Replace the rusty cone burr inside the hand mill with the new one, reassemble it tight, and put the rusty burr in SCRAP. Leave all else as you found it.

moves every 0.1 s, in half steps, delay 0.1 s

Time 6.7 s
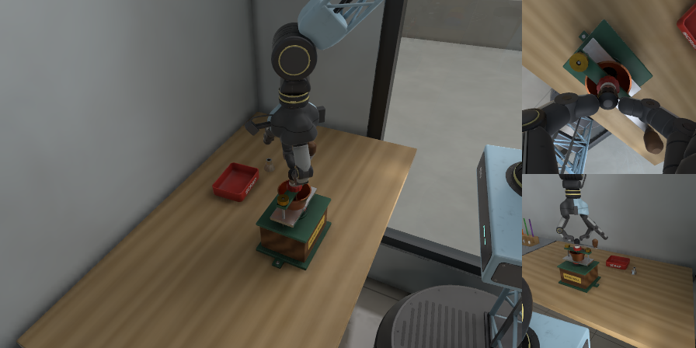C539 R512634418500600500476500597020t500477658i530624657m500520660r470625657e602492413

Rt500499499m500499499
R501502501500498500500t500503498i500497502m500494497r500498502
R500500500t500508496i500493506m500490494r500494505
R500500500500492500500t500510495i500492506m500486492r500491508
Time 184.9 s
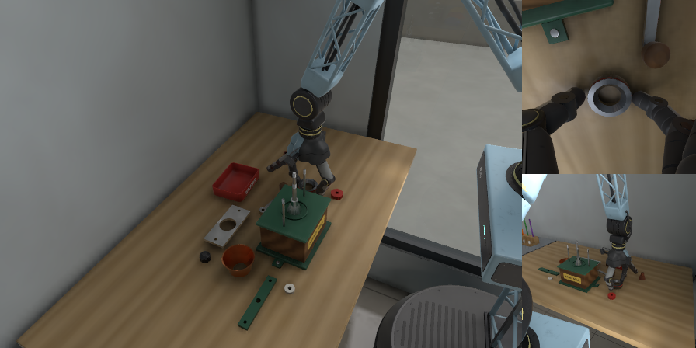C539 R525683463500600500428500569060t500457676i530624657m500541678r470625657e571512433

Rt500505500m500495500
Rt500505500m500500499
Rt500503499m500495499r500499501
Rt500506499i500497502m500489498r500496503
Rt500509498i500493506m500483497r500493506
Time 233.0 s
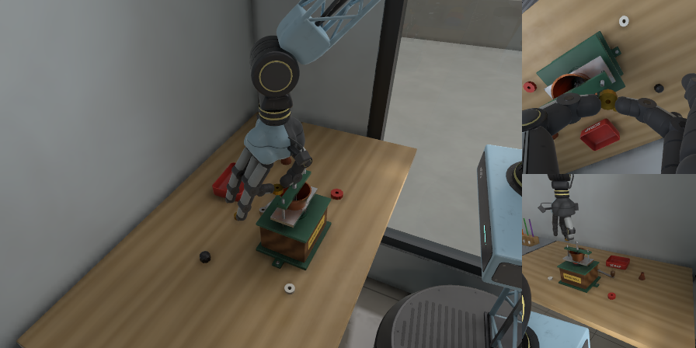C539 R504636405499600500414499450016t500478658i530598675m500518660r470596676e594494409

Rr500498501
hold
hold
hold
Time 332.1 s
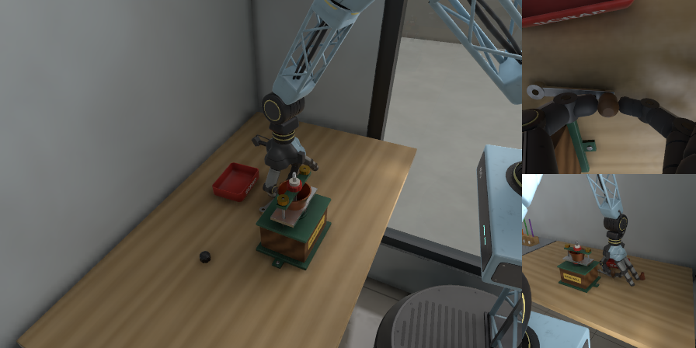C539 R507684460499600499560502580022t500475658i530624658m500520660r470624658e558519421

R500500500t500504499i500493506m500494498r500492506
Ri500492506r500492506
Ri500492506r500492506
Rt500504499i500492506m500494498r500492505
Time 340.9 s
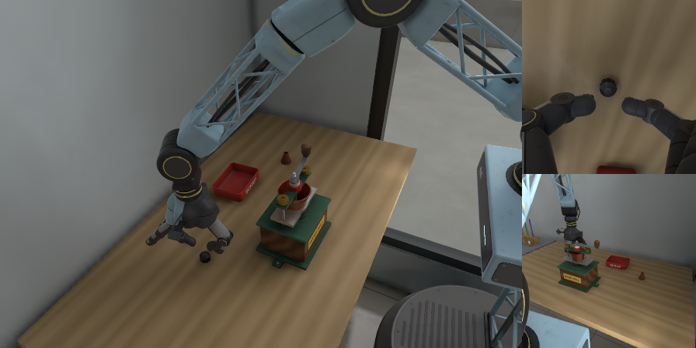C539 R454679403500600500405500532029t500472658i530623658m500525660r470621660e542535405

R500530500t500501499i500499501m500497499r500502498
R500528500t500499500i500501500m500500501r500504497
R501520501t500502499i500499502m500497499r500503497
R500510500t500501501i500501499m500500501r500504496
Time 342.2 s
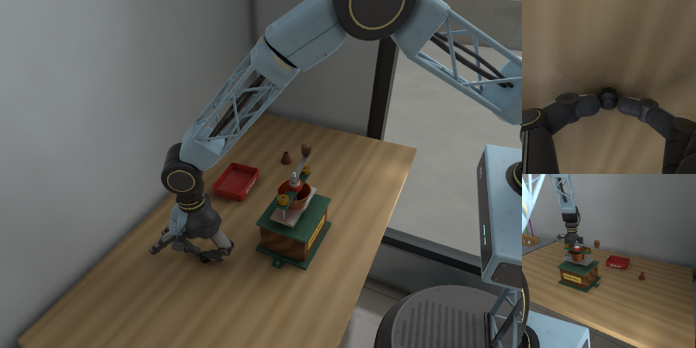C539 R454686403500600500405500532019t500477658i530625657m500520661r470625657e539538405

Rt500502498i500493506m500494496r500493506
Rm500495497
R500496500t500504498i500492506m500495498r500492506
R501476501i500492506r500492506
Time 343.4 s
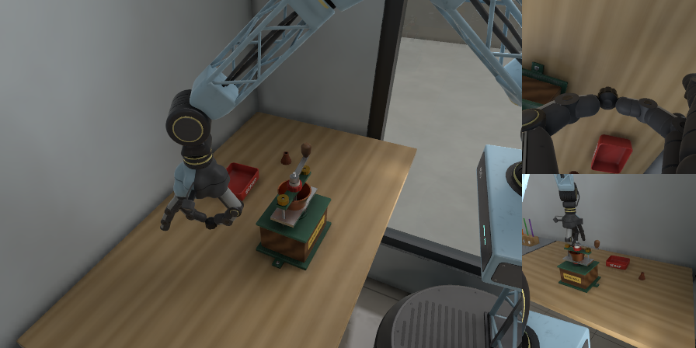C539 R465653406499600500401499515018t500477658i530599675m500518660r470599675e559516407

R579432519500466497500
R582444522500464497500
R585450522500464497500
R587456523499462499500
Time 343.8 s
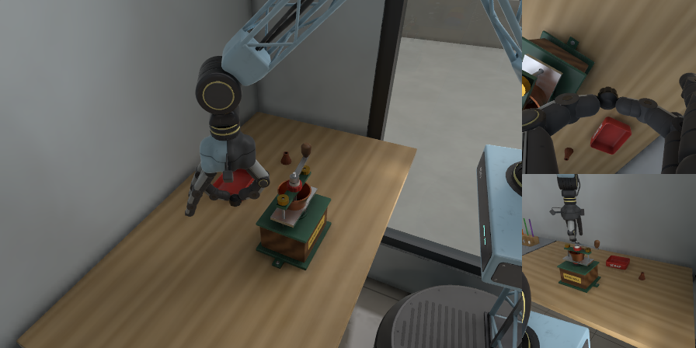C539 R482641409499600500400499491018t500477658i530598676m500518660r470598676e576504411

R587456523499462499500
R587458523501462499500
R584458523501464499500
R581460520500466497500
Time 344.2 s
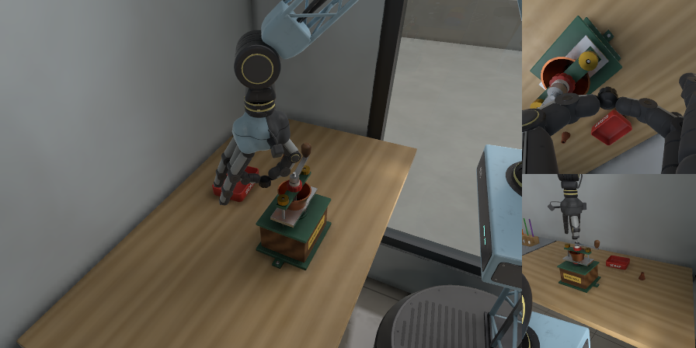C539 R499632414499600500406499465018t500477658i530598676m500518660r470598676e593495412

R574464522500468497500
R557484516500474497500
R538506509500484497500
R516514504
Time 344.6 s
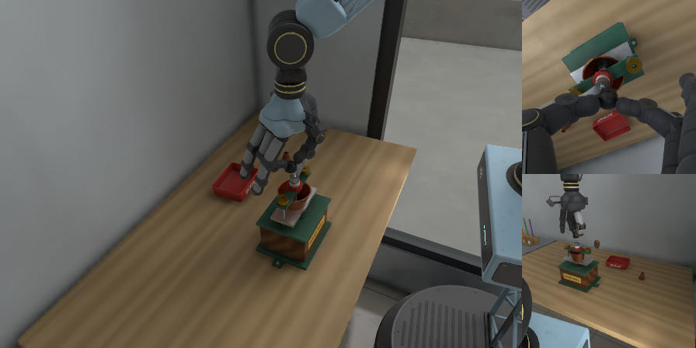C539 R511629417500600500414500449018t500477658i530598676m500518660r470598676e604491412

R504508501
R500500500500500500500
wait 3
R500502500
R499506501
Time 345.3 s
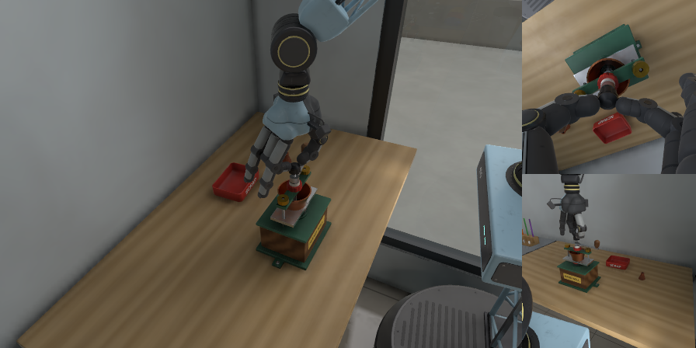C539 R512630417500600500415500448018t500477658i530598676m500518660r470598676e604491412

R499510501
R500512500
R501512499
R500512500
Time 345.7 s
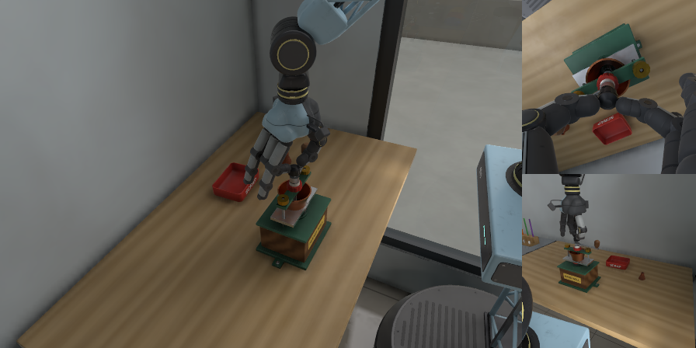C539 R511632417500600500415500448018t500477658i530598676m500518660r470598676e602491412

R500508500
hold
hold
R500500500500536500500t500505497i500501499m500494498r500501499
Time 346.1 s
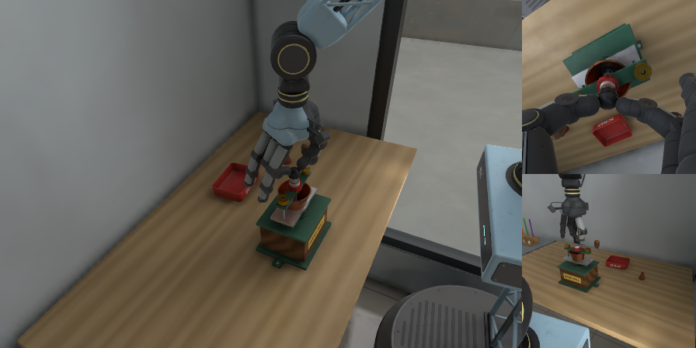C539 R511633417500600500415500448018t500477658i530598676m500518659r470598676e602492413

R500500500500574500500t500507497m500491497
R500500500500594500500i500500499r500500499
R500500500500594500500t500508496i500498501m500490496r500498501
R501500501500594500500i500497501r500497501
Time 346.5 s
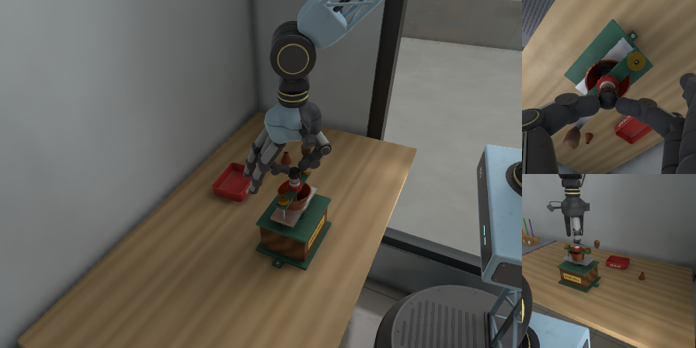C539 R511633417500600500400500494018t500477658i530598675m500518660r470598675e601491410

R503500500500594500500i500497501r500497501
R501500499500570500500
R501500499500534500500
hold
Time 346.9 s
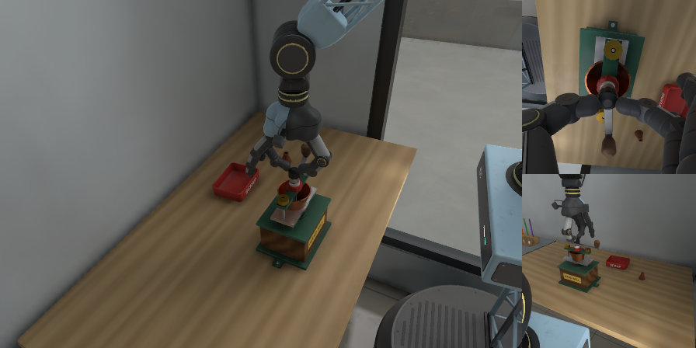C539 R512633418500600500412500547018t500477658i530595676m500518660r470595676e601491408

hold
Rt500507496m500491496
R500500500500498500500t500503498m500496498
Rt500499500m500499500
Rm500501500
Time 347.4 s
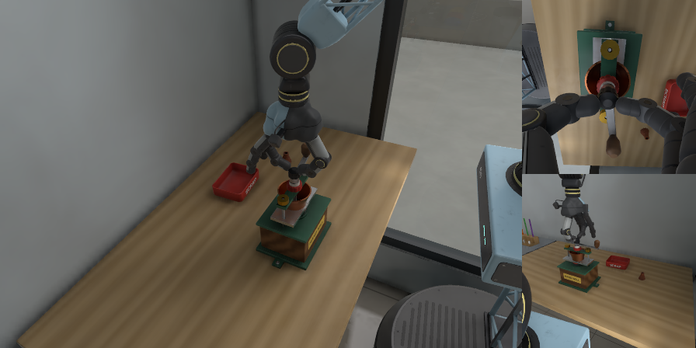C539 R512633418500600500412500548018t500477658i530595676m500518660r470595676e601491408

Rt500499500
Rt500498500m500502500
Rt500497500m500503500
R500500500t500494500i500507497m500507500r500507497
Rt500492500i500516491m500509500r500516491
Rt500490500i500517491m500511500r500517491
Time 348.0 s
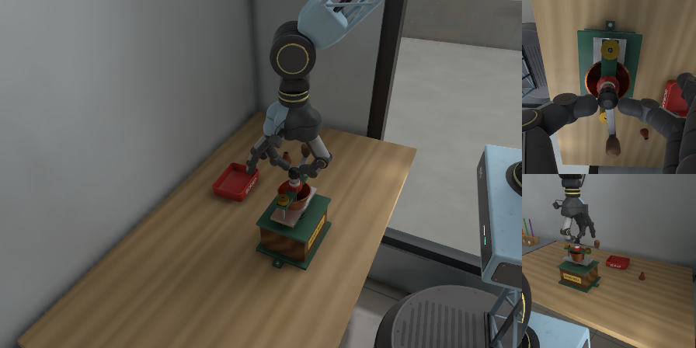C539 R512633418500600500412500548027t500473658i530598675m500523660r470598675e601491408

Rt500489504i500516490m500511502r500516490
Rt500488510i500514490m500512508r500514490
Rt500490511i500512491m500510510r500511491
R496500499t500495506r500508493
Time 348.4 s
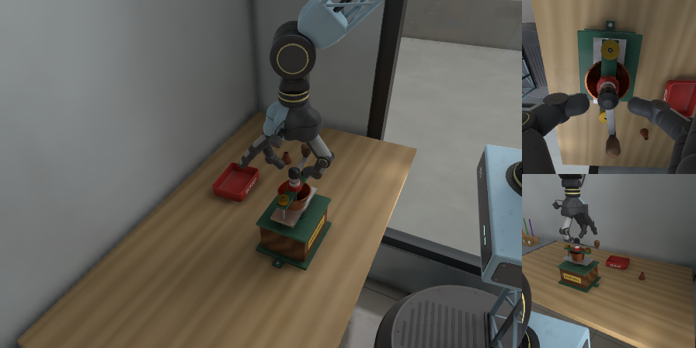C539 R512633418500600500412500548054t500460664i530618662m500538665r470618662e601491408

R472500495
R448500491i500501499
R439502496r500501499
R449500506
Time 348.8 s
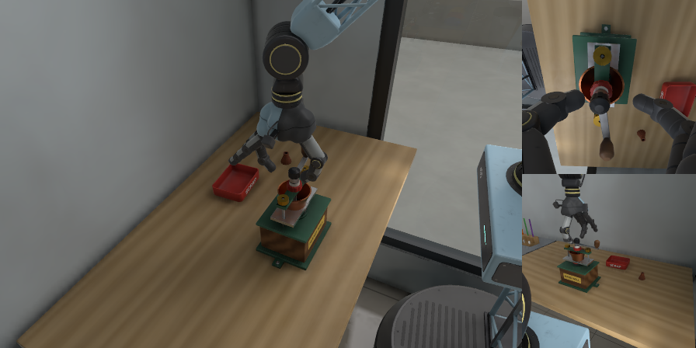C539 R503633416500600500412500548062t500456669i530624658m500542670r470624657e595494408

R462500522t500501499i500501499r500501500
R471500533t500502499
R486502543t500502500
R505500547
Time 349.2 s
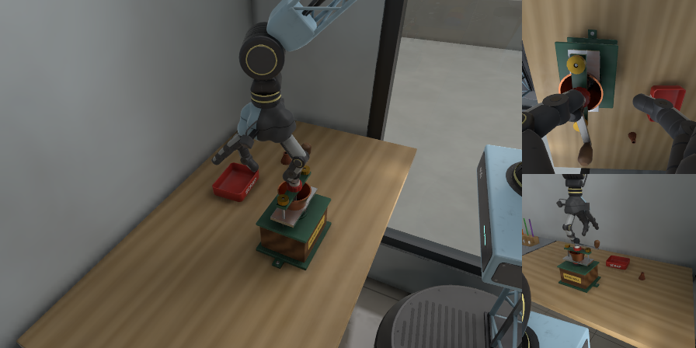C539 R497633420500600500412500548062t500456668i530625657m500542670r470625656e590496410

R522500544
R534504534
R543504519t500494502
R547504504t500492502
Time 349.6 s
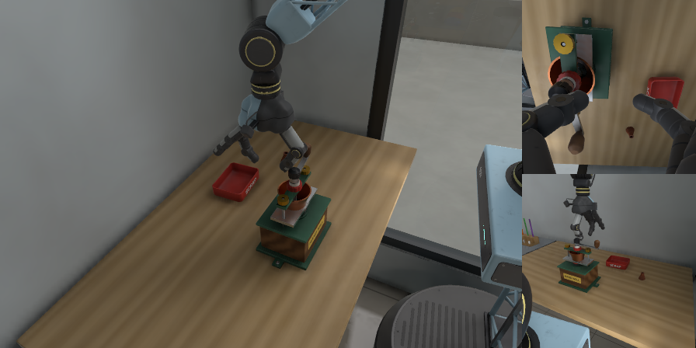C539 R500633427500600500412500548056t500463667i530625657m500542670r470625657e593495412

R544504487t500490502
R534504469t500489503
R515500459t500490502
R501500456
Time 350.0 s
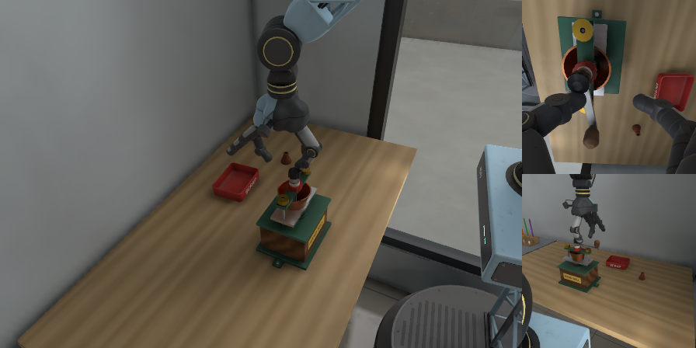C539 R508633425500600500412500547063t500455669i530625657m500542670r470625657e598493410

R484502462
R474502469t500501499
R466500483t500505499
R462500496t500506499
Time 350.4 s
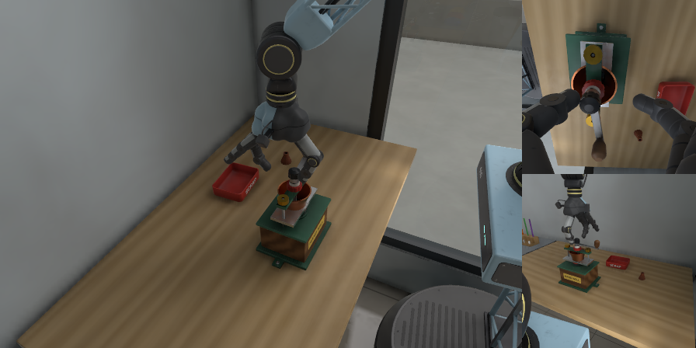C539 R504633417500600500412500548068t500451670i530625657m500542670r470625657e594494409

R463500515
R471500530t500506499
R486500540t500506499
R505500547t500506499
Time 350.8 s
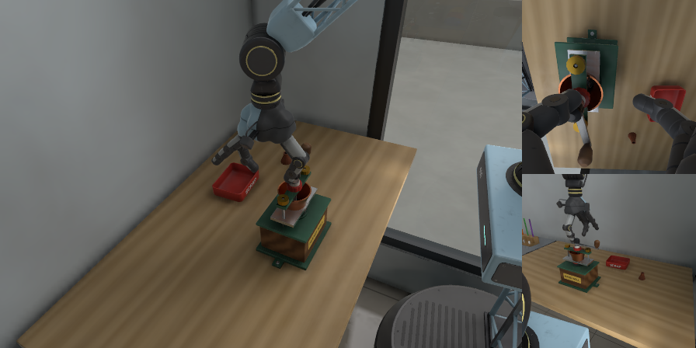C539 R497633420500600500412500548064t500455669i530625657m500542670r470625657e590496410

R522502544
R533502535
R541504521t500495501
R545504505t500493502
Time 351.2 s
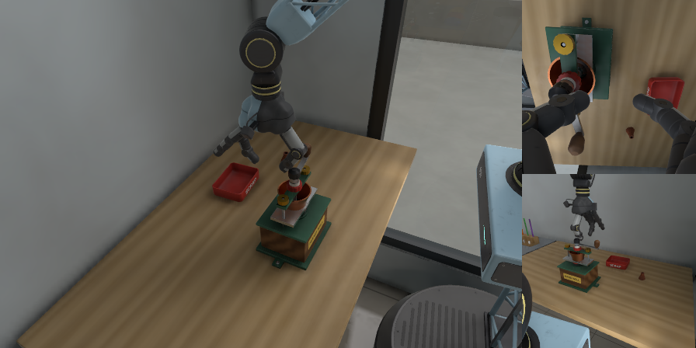C539 R500633427500600500412500548055t500464667i530625657m500542670r470625657e593495412

R544502487t500491503
R535502470t500489503
R516502457t500489503
R502502455t500491502
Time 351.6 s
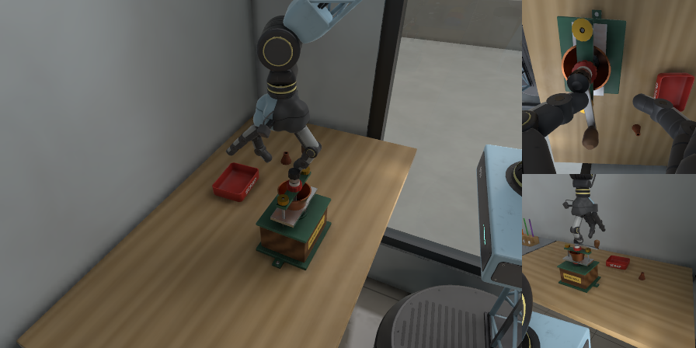C539 R508633424500600500412500547063t500456669i530625657m500542670r470625657e598493410

R494502469t500495501
hold
Rt500503499
Rt500505498
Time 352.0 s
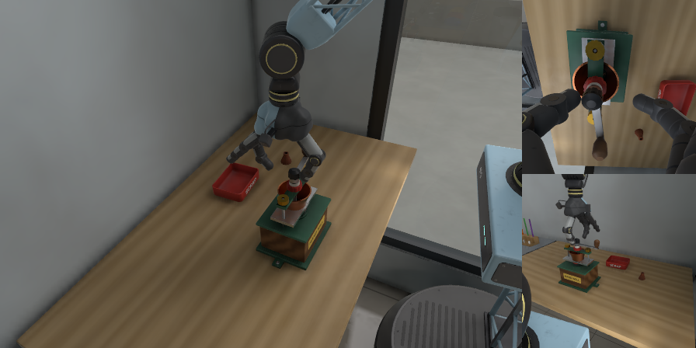C539 R507633420500600500412500548068t500451670i530625657m500542670r470625657e597493409

Rt500505499
R494500494
R483500486
R470500482t500503499
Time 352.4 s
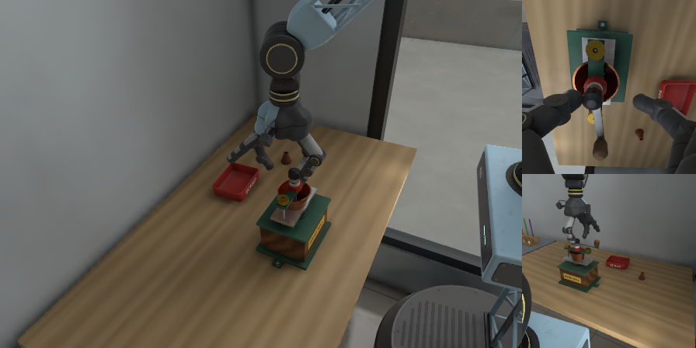C539 R507633419500600500412500548064t500454669i530625657m500542670r470625657e597493409

R462500488t500504499
R460500503t500505499
R463500520t500505499
R475500534t500506499
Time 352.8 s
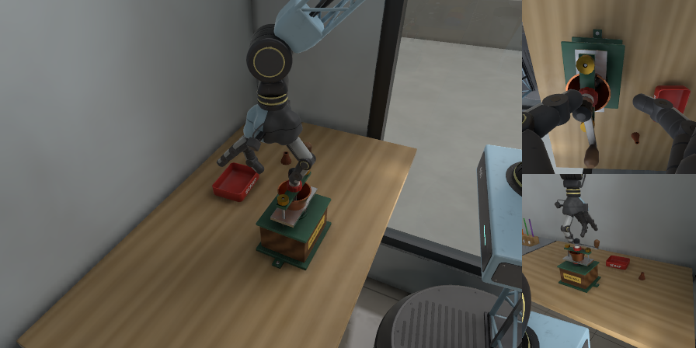C539 R500633417500600500412500548065t500454669i530625657m500542670r470625657e591495409

R491500544
R509500545
R525502541
R534504531t500496501
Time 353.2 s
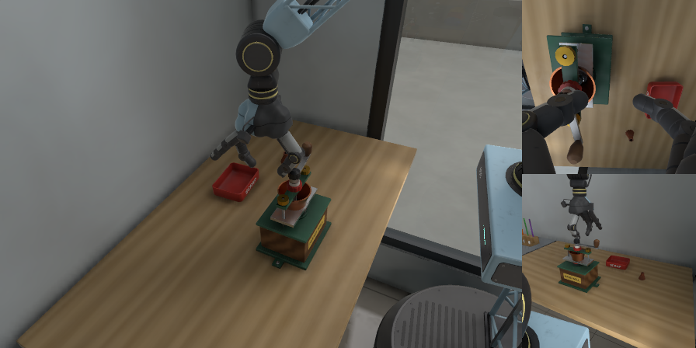C539 R498633425500600500412500548055t500463667i530625657m500542670r470625657e591496412

R541504518t500494502
R542502500t500492502
R539502483t500490503
R528502469t500490503
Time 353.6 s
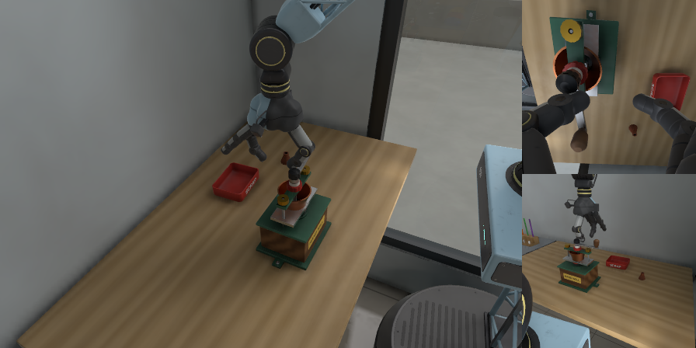C539 R505633428500600500412500548056t500463667i530625657m500542670r470625657e596494411

R515502459t500490502
R497502455t500492501
R483502461
R473502473t500499500
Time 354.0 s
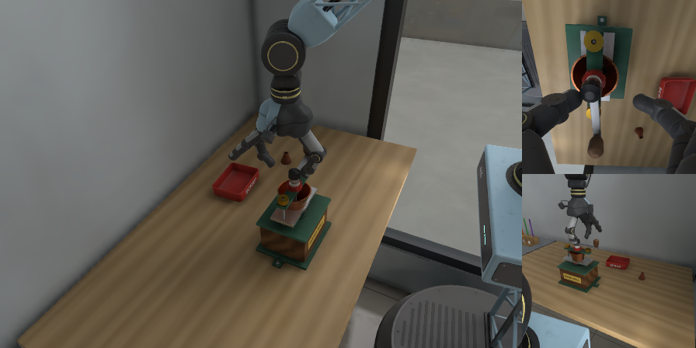C539 R507634420500600500412500547067t500452669i530625657m500542670r470625657e597493409

R466500483t500504499
R462500496t500506499
R463500512t500506499
R471496519t500506499
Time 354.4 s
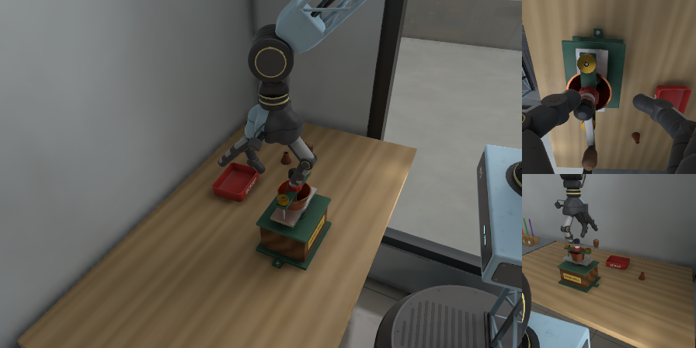C539 R500634417500600500412500548066t500452669i530625657m500542670r470625657e591495409

R479484513t500507499
R506480497
R538486481t500503500
R563502481t500499500
